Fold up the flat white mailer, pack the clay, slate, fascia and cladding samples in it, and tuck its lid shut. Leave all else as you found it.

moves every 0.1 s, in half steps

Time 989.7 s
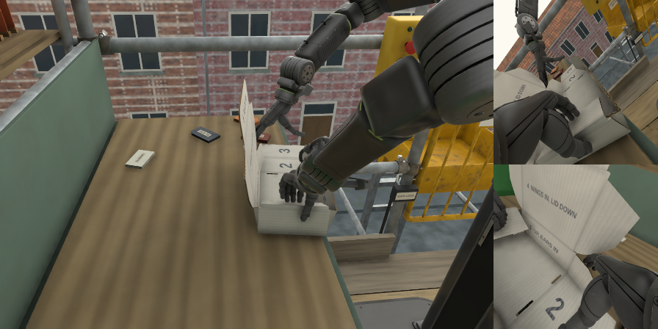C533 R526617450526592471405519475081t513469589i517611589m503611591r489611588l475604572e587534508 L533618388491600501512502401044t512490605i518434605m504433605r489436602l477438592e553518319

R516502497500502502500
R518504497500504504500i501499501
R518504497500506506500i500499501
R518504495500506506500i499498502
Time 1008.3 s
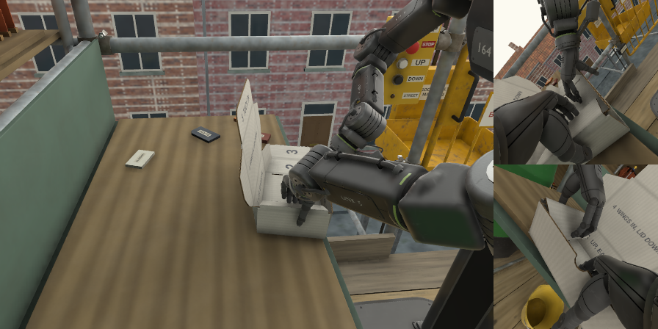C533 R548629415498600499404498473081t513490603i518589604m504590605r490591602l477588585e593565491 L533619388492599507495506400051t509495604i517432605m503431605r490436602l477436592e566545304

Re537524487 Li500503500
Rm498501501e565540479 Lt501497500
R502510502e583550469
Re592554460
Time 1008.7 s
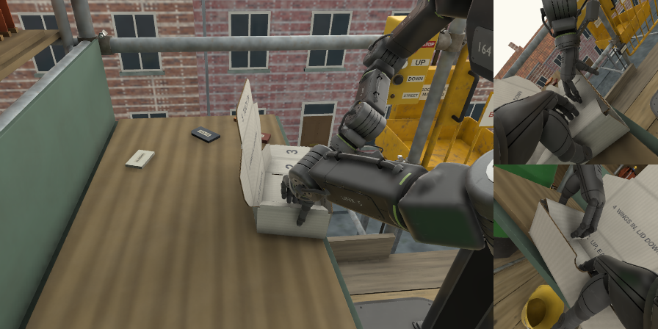C533 R548629415498600499404498473081t513489603i518589604m503589606r490591602l477588585e601570489 L533619388492599507495506400050t509495604i517433605m503431605r490436602l477436592e566545304

Re596554448 Lt500497500
Re597552436
Re597548422 Lt500496500i501502499
Rm500502500e596544410
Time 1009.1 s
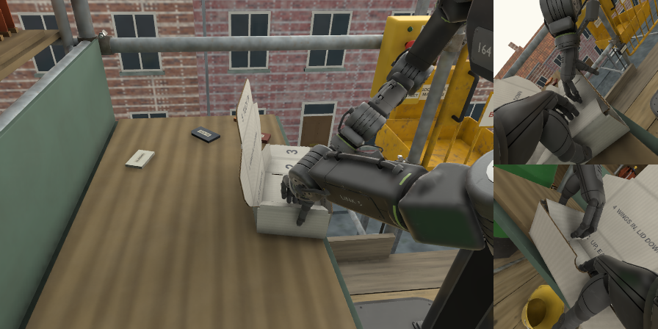C533 R547629415498600499404498473081t513489603i518589604m503589606r490591602l477588585e618578480 L533619388492599507495506400050t509495604i517433605m503431605r490436602l477436592e566545304

R502508504i500498501m500499500r500496501l500499501e590538402
R510488504i500493501m501493500r500491501l500495503e569524425 Li500502500
R516460503i500488501m500488500r500488500l500491505
R518424501t500514503i500495501m500496500r500496500l500496502
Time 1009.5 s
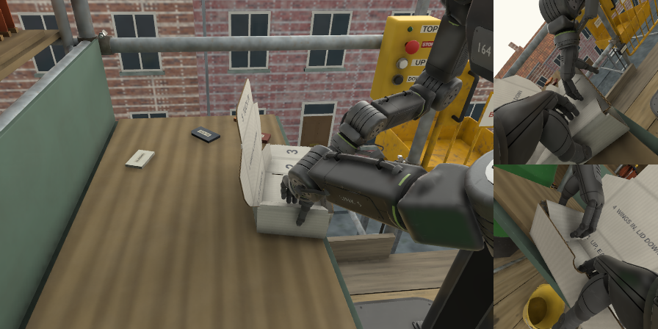C533 R548628415499600500404499473080t513489603i518581606m503583605r490582602l477583588e630583468 L533619387492599507495506400049t509494604i518434605m503431605r490436602l477436592e566545304

R514396503t501531504i500490502m500495500r500499500l500498501
R505386516500496500500t500503501i500500499m500498500r500498500l500499500 Li499502500
R495390534498492504500t500497498i500500499m500496500l500499501 Lt501497500
R477416567496484508500i500502499 Lt501497501i499501501
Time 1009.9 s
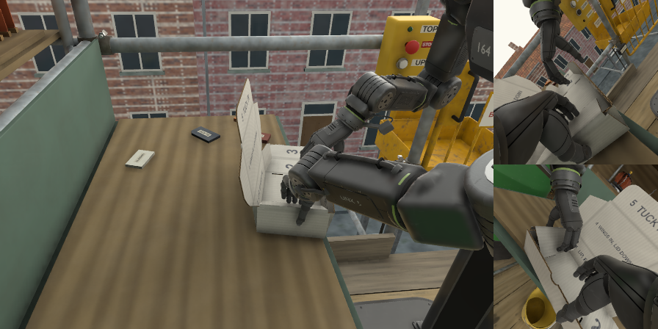C533 R550613416499600500404499472060t513505607i518576606m503579605r490579602l477579590e629582471 L533619388492599507494506400049t509494604i517434605m503431605r490436602l477436592e566545304

R464444597494478512500
R455466620493474514500t500501500 Lt500498501
R451474628493472516500t500514501i500492500m500495500
R449476630491472518500t500502500i500500499m500499500
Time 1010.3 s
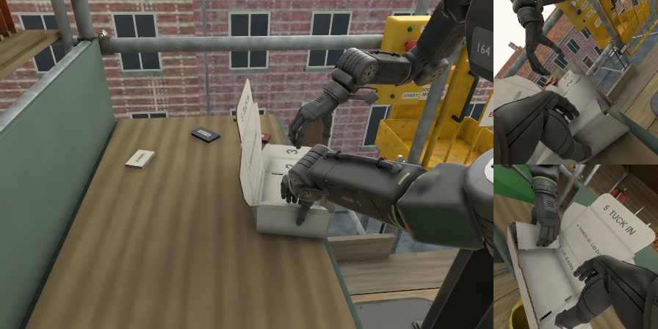C533 R542603434493600495409491459060t513503605i517575606m503577605r490578602l477579590e626570491 L533619388492599507494506400049t509494605i517434606m503431605r490436602l477436592e566545304

R447476630491472518500t500505500i500499500m500498500 Li500501499
R447474630491472518500t500494499i500504500m500502500e472362603 Lt504499500i501502499r500495500l500493500
R443474626491474518500e456358588 Lt503495500i501504500m500501501r500501500l500499500
R427478613491478516500e444396558 Lt503490500i501506500m500502500r500503500l500502500
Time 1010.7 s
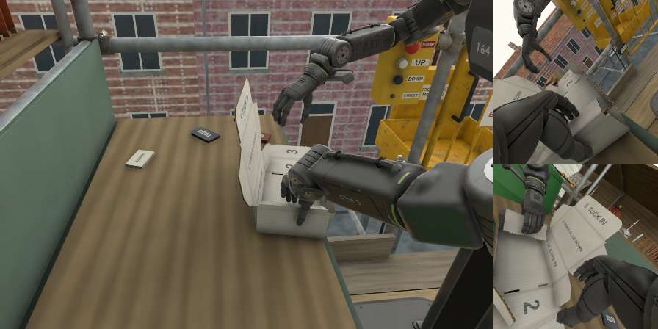C533 R533600456485598488419481445061t513503605i518577606m503576605r490578602l477579590e622547509 L533619388492599507494506400049t511494605i517434605m503431605r490434602l477432592e566545304

R412482594493484514500e433450525 Lt501489500
R397488566496490510500 Lt500494500i500504500
R394494540 Lt500495499i500505499m500503500r500505500l500504500
R397498512 Lt500497499r500505500l500505500
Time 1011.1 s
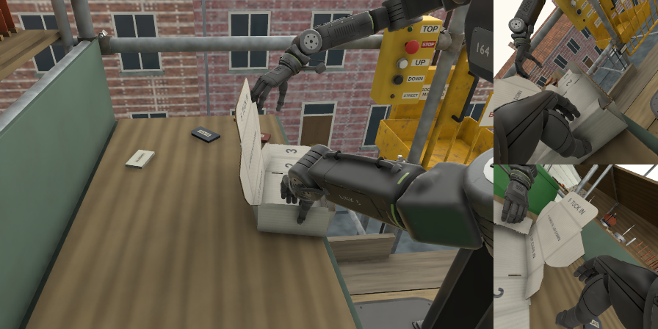C533 R517598469480597484425474440063t513502604i518577606m503577605r490578602l477579590e611543511 L533619388492599507495506400041t512489605i518437605m503434605r490439602l477437592e566545304

R410502490 Lt500498500i500504500
R439502463 Lt500499500
R470504441 Li500502500
R495502428 Lt500499500
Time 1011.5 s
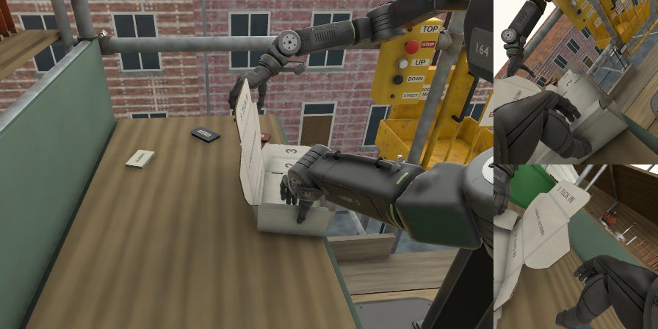C533 R505598465480597483425474439063t513502604i518577606m503577605r490578602l477579590e601550506 L533619388492599507494506400040t512490605i518439606m503436605r490442602l477441592e566545304

R509502426 Li500501500
R522500443
R538498464 Lt501500500
R547496480
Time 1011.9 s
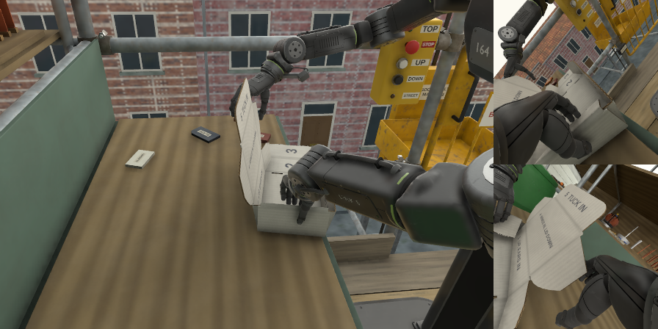C533 R507599456480597484425474439063t513502604i518577606m503577605r490578602l477579590e601552505 L533619388492599507495506400040t512490605i518438606m503436605r490442602l477441592e566545304

R553494488
R554494490
R554494492
R554496492
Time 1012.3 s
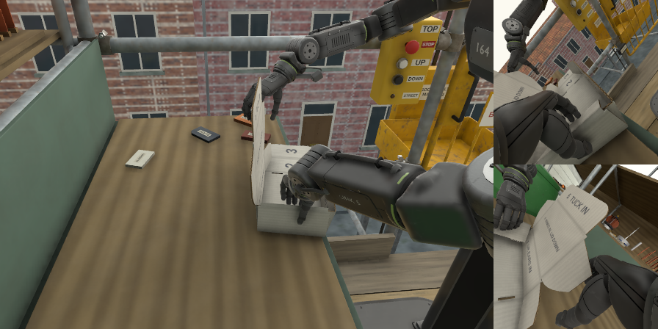C533 R514598454480597484425474439063t513502604i517577606m503577605r490578602l477579590e606547508 L533619388492599507495506400040t512490605i518439606m503436605r490442602l477441592e566545304

R552494492
R540496494
hold
R510498496
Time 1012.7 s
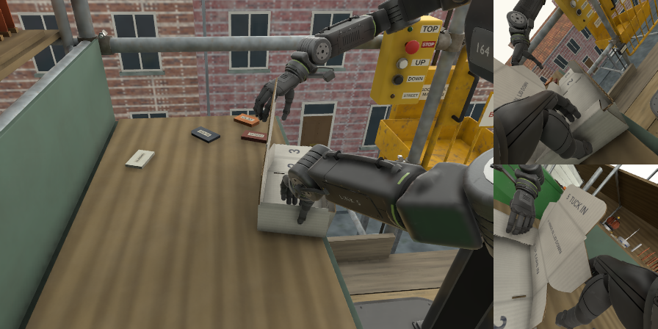C533 R522598454480597483425474439063t513502604i517577606m503577605r490578602l477579590e611543511 L533619388492599507494506400041t512490605i518439606m503436605r490442602l477441592e566545304

hold
hold
L502504500
L502508500
Ri501500499 L502512502
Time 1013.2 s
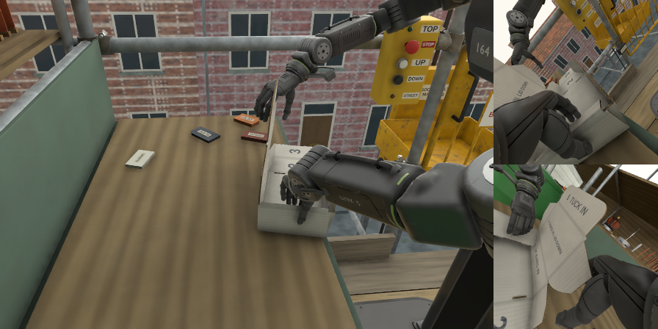C533 R522597453480597483425474439063t513502604i517577606m503577605r490578602l477579590e611543511 L533619388492599507494506400040t512491605i518439606m503436605r490442602l477441592e566545304

L502514502t500499500
L504514506
L504512508
L506508508
